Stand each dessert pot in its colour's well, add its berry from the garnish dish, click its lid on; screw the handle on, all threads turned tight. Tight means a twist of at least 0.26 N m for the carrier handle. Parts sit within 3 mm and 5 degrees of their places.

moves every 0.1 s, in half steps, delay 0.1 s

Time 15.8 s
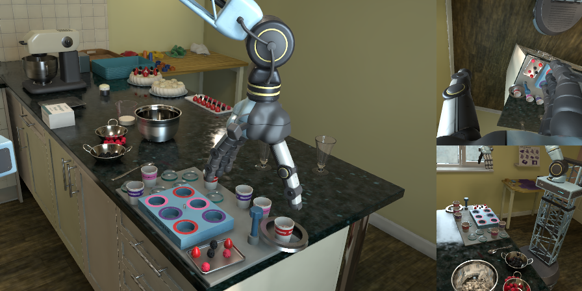C524 R522599430500600501421500561152t500408676i530590678m500590678r470590678e421475434

hold
R500498506500504500500t500503500i500497500m500497500r500497500
R500496517500510500500t500507500i500493500m500493500r500493500
R501504540500520500500t500510500i500490500m500490500r500490500
R502520568500530500500t500511499i500489499m500489499r500489499
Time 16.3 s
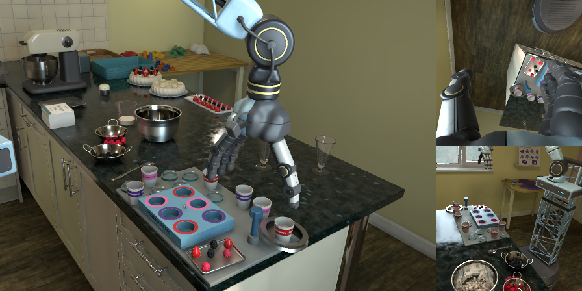C524 R523599433500600501426500567145t500414677i530583679m500583679r470583679e421474436

R504534592500534500500t500509499i500490499m500490499r500490499
R504542603500536500500t500508500i500490500m500490500r500490500
R504544603500534500500t500507500i500490500m500490500r500490500
R502546602502532501500t500506500i500489500m500489500r500489500
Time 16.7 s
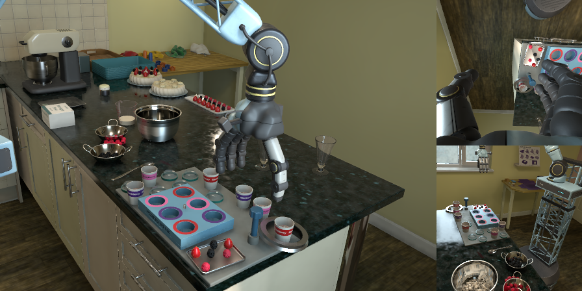C524 R524607453500600501445499583123t500424676i530570678m500570678r470570678e426476446

R502548602502532501500t500507500i500488500m500488500r500488500
R504550603500532500500t500507499i500488500m500488500r500488500
R505548601501532498500t500508499i500488500m500488500r500488500
R503550602501532498500t500509500i500488500m500488500r500488500
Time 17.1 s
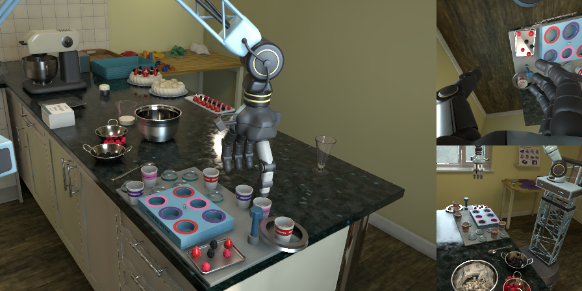C524 R525617474500600501465499594101t500432676i530556678m500556678r470556678e432480458

R504550599503530499500t500509500i500495500m500495500r500495500
R503552601502530501500t500510500i500495500m500495500r500495500
R506550599500530500500t500511500i500496500m500496500r500496500
R503550601501530498500t500511500
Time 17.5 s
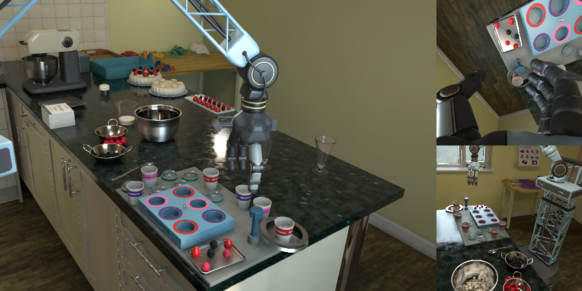C524 R526628494500600502487498599083t500442676i530549678m500549678r470549678e438487471

R503550601501530498500t500502500i500498500m500498500r500498500
R503552601503532499500t500512499i500492499m500492499r500492499
R504554599503532499500t500502500i500499500m500499500r500499500
R504554599501530498500t500503500i500499500m500499500r500499500
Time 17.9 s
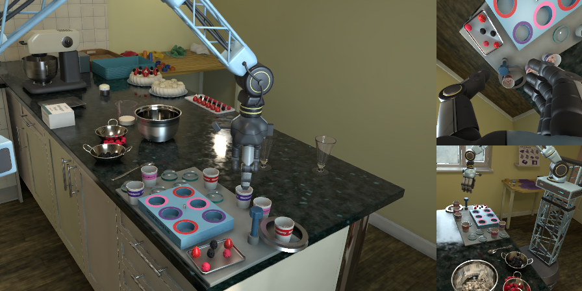C524 R527639515500600503510497599068t500451676i530543678m500543678r470543678e442495485

R504552599501530498500i500504500m500504500r500504500
R503554601501532498500
R504556599503532499500i500502500m500502500r500502500
R504556599503532499500
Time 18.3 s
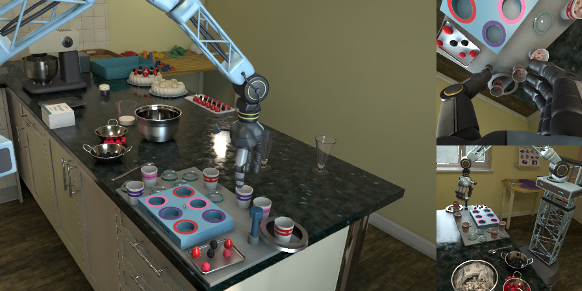C524 R528650536501600502532497595072t500451676i530547678m500547678r470547678e445506501

R503554594501532498500
R502554592501534498500
R502546575501530498500
R503534547501522498500
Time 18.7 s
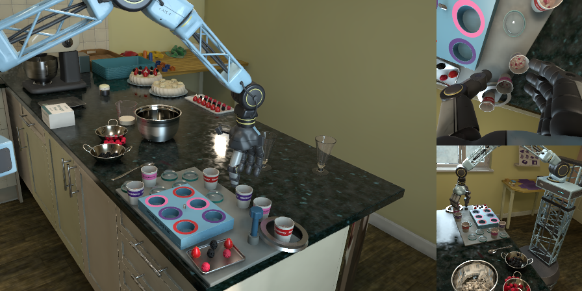C524 R528661554502600502553497585073t500451676i530547678m500547678r470547678e445518515

R501518522501512498500
R500506506503506499500
hold
hold
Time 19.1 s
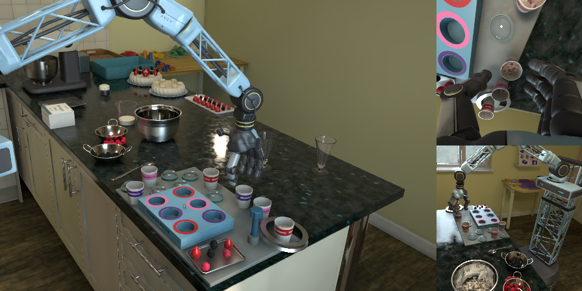C524 R528663557502600503558496581073t500451676i530547678m500547678r470547678e445520517

R500500500
R506508500
R513516498
R516524497
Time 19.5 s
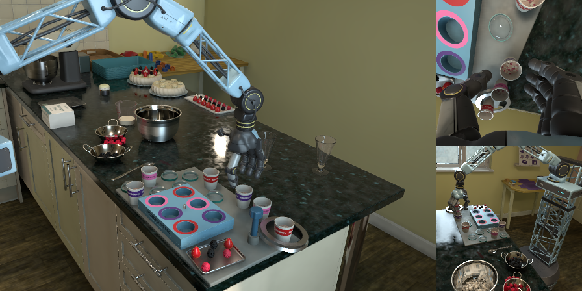C524 R530665557502600503558496581073t500451676i530547678m500547678r470547678e446522517

R515522499
R508516501
hold
hold
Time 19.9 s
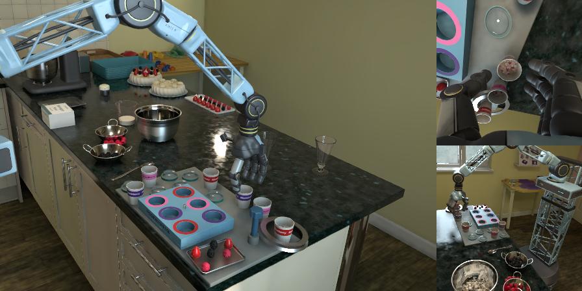C524 R532668557502600503558496581073t500451676i530547678m500547678r470547678e448526517

hold
R498510499
R500522500
R500532500
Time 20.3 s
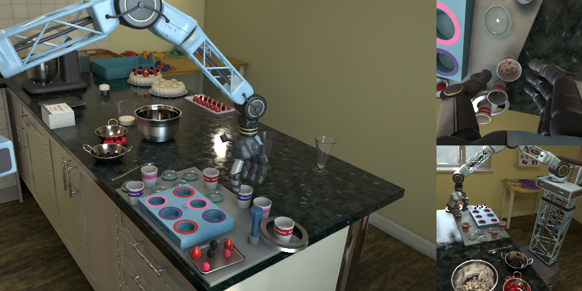C524 R532670557503600503558496581073t500451676i530547678m500547678r470547678e449527518

R500532500
R498528499
R498520499
hold
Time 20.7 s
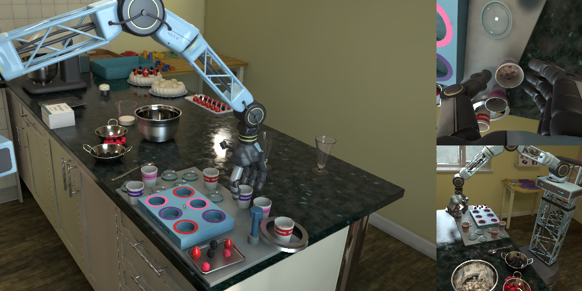C524 R532676557502600503558496581073t500451676i530547678m500547678r470547678e450531518

R500504500
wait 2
Rt500504500i500497500m500497500r500497500
Rt500507500i500493500m500493500r500493500
Rt500510500i500490500m500490500r500490500
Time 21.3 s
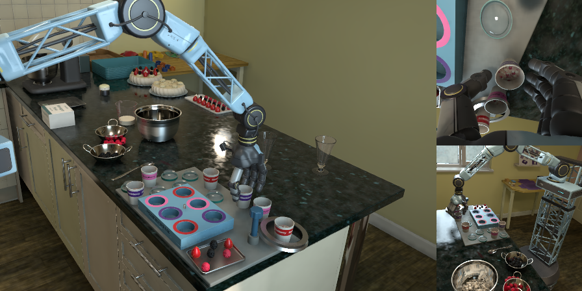C524 R532676557503600503558496581068t500453676i530545678m500545678r470545678e450531518

Rt500502500i500499500m500499500r500499500
Rt500505499i500498500m500498500r500498500
Rt500502500i500498500m500498500r500498500
Rt500505500i500495500m500495500r500495500
hold
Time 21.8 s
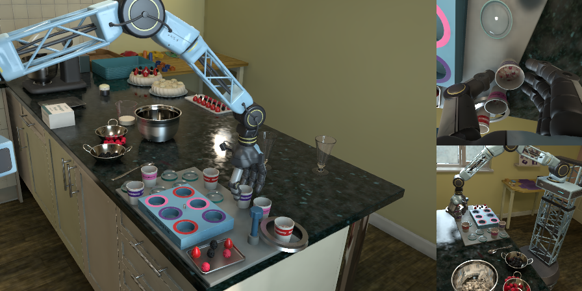C524 R532676557503600503558496581057t500459676i530539678m500539678r470539678e450531518

Rt500501500i500501500m500500501r500501500
Rt500503499i500501500m500499500r500501500
Rt500504499i500499500m500498500r500499500
Rm500497499
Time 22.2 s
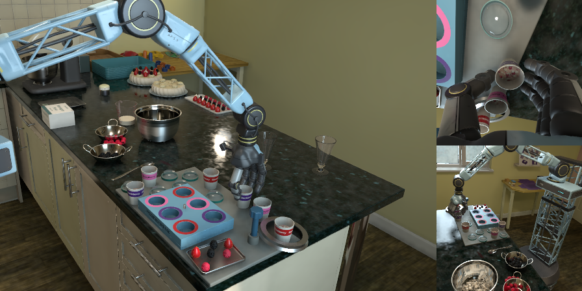C524 R532676557503600503558496581054t500462675i530538678m500539678r470538678e450531518

R498490499t500505499i500497500m500495499r500497500
R497476497
R487460483500502500500t500505499m500494499
R471450460500506500500i500498500r500498500
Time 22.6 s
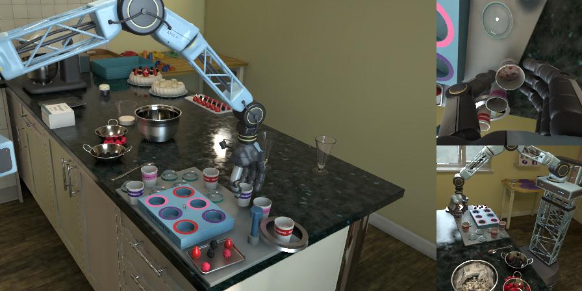C524 R531672556503600503559496581053t500463675i530535678m500539678r470535678e449527517

R457450441500508500500
R447460427500508500500
R441472420499508502500t500505500m500493499
R439478420499508502500
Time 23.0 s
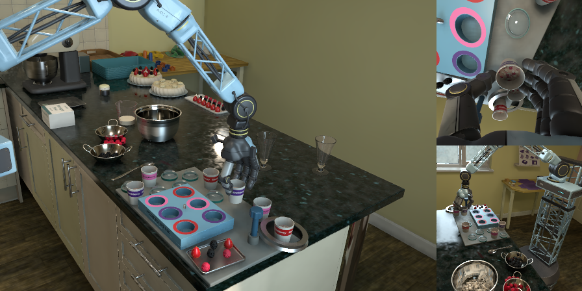C524 R521664542503600503563495577052t500463675i530534678m500539678r470534678e444511510

R441484420499508502500
R442490423497506501500
R451500434497506501500t500504499i500499500m500494499r500499500
R465506454499506502500t500503499m500495499
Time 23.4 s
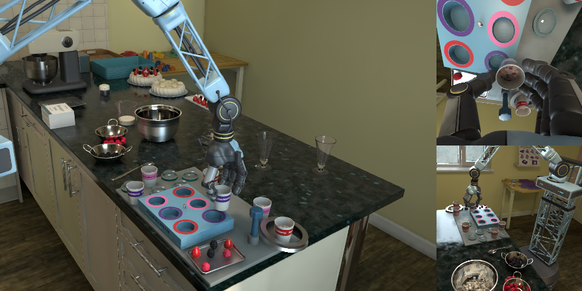C524 R509662526504600502567496574052t500463676i530534678m500539678r470534678e440501503

R480508472t500502500i500501500r500501500
hold
Rt500501500m500496500
hold
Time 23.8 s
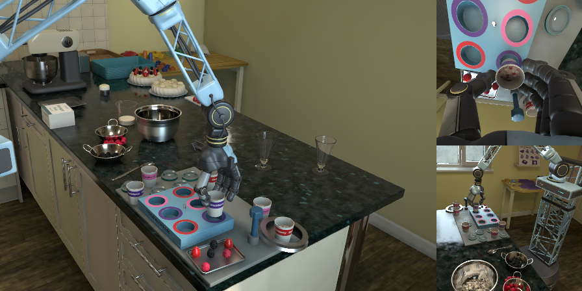C524 R506663523503600503568496573053t500462676i530534678m500539678r470534678e440500501

Rt500503499m500495499
R498504499t500504499m500494499
R497514501i500499500r500499500
R497524503
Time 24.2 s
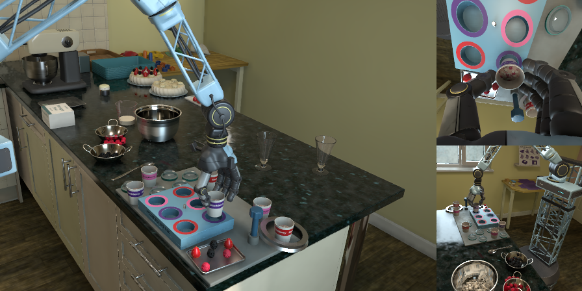C524 R506665523503600502568497573052t500462676i530534678m500538678r470534678e441501502

R499532504t500504499
R499532502m500495499
R500530500
R500522500t500503499
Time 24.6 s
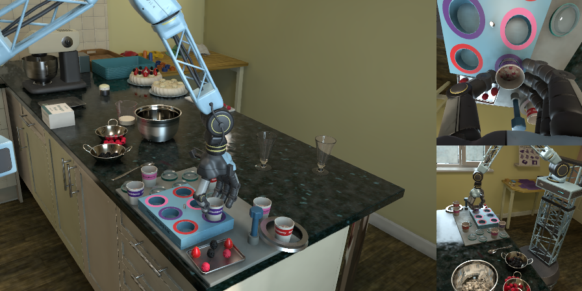C524 R506671523502600502568497573052t500463676i530534678m500538678r470534678e443505503

R500516500i500501500m500496499r500501500
R498512499t500502500
Rt500503500m500495499
Rt500505499i500499500m500494499r500499500
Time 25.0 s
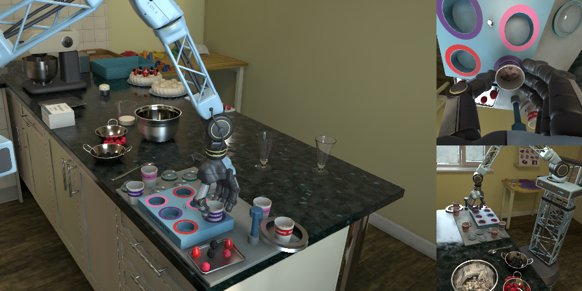C524 R506674523503600502568496573052t500463676i530534678m500538678r470534678e445507503

Rt500506499
Rt500505499
Rt500502500m500497500
R500500500t500499500i500501500m500499500r500501500
R500500500500498500500m500501500
Rt500498500i500502500r500502500
Ri500503500m500501500r500503500
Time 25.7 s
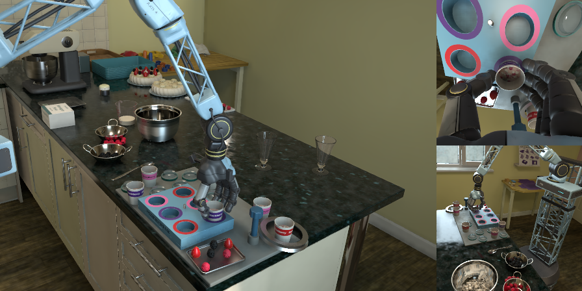C524 R506674523503600502567496574055t500462676i530534678m500540678r470534678e445507503

Rt500498500m500501500
R500488500t500494500i500506500m500505500r500506500
R500472500t500491500i500509500m500508500r500509500
R511452498t500491500i500510500m500509500r500510500e481472500
R532436492m500505500
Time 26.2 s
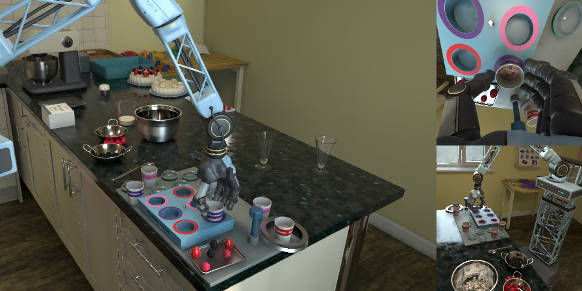C524 R506670523503600502567496574065t500456676i530541678m500545678r470541678e443504503

R560434487m500501500
R582446478
R598458475500502500500
R603466477
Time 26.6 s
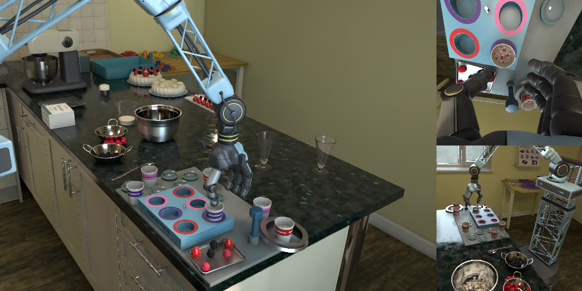C524 R519658520503600502567496574073t500452676i530546678m500548678r470546678e444503498

R603476477
R604482475
R605494473
R604508475
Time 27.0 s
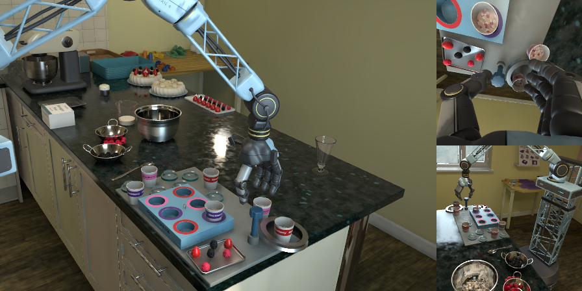C524 R541653515502600502568497573073t500452676i530547678m500548678r470547678e452513494

R592530479
R574556483
R546568489499502497500
R521562495
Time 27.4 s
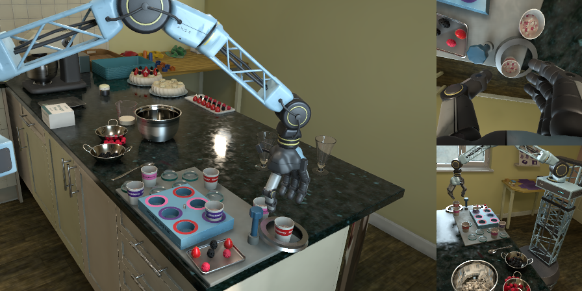C524 R558661510502600502568497573073t500452676i530547678m500548678r470547678e461531491

R504540501
R497518501
R497504501
hold
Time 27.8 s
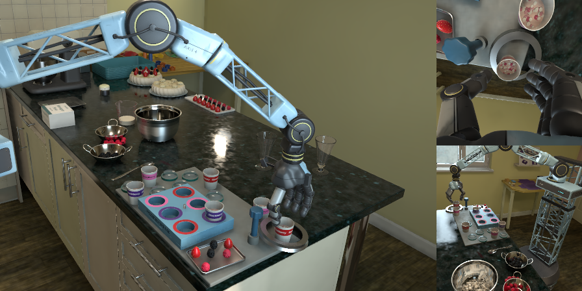C524 R559668510503600502568497573073t500452676i530547678m500547678r470547678e462535492

hold
hold
R498512499
R499524497
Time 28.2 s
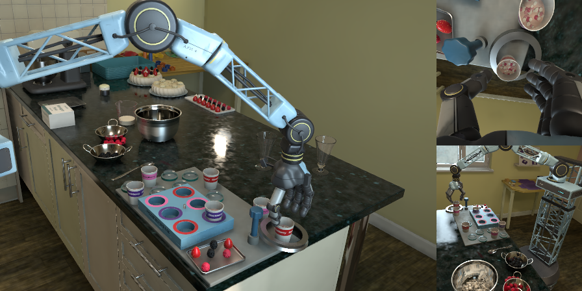C524 R559668510503600502568496573073t500452676i530547678m500547678r470547678e462535492

R499532497
R499530497
R499526497
R498522499
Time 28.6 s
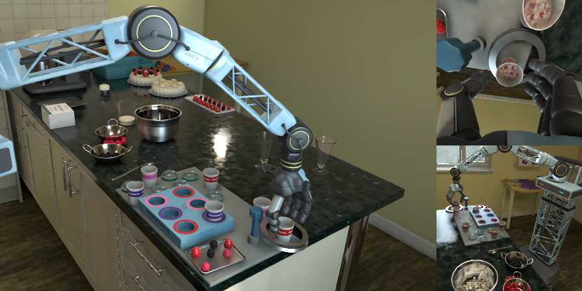C524 R559675509503600502568497573073t500452676i530547678m500547678r470547678e463539492

hold
R500502500
hold
hold
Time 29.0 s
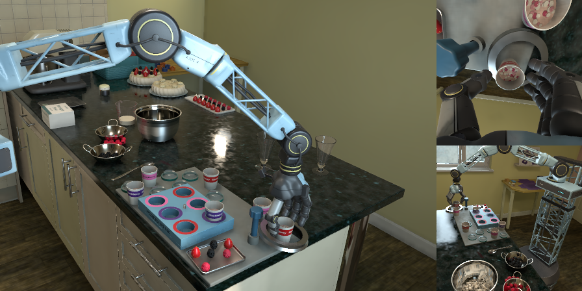C524 R559676509503600502568496573073t500452676i530547678m500547678r470547678e464540492

Rt500502500i500498500m500498500r500498500
Rt500505500i500495500m500495500r500495500
Rt500509500i500491500m500491500r500491500
Rt500510500i500490500m500489500r500490500
Rt500505500i500495500m500495500r500495500
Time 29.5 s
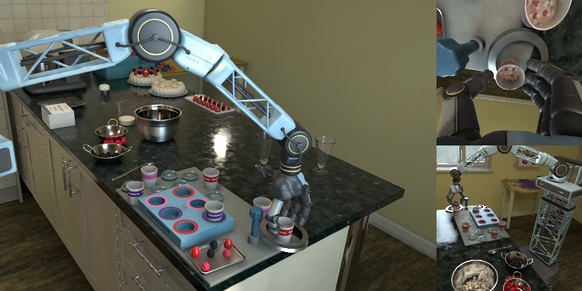C524 R559676509503600502568496573058t500458676i530539678m500540678r470539678e464540492

Rt500505500i500496500m500495500r500496500
R500500500t500502500i500501500m500499500r500501500
Rt500505499i500499500m500498499r500499500
R500496500m500497499
R500478500t500506499i500497500m500495499r500497500
R500454500m500494499
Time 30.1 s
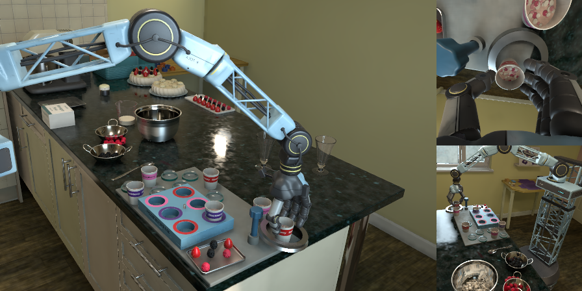C524 R559676509503600502568496573054t500462676i530537678m500539678r470537678e463539492

R500422500
R496400501t500505499i500498499m500493499r500498499
R485386501i500498500r500498500
R466390499
